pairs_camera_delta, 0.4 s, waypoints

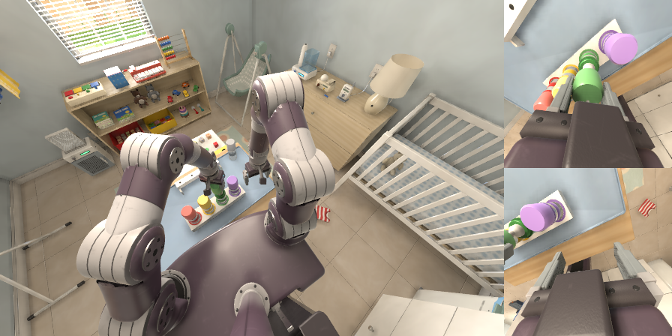R 22 47 789, -1 53 85, 92 -33 21, 94. L -168 85 791, -1 52 86, 98 17 -10, 53. Base. Camera 940, 0 -52 -85

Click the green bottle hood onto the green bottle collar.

R: position x=+2 y=+1 z=+1 rotation rx=+0.4 ry=+0.4 rz=-0.7 | L: position x=+0 y=+1 z=+2 rotation rx=+0.2 ry=+0.2 rz=-0.2 grip=-2 | base forward=+0 left=+0 turn_left=+0.0
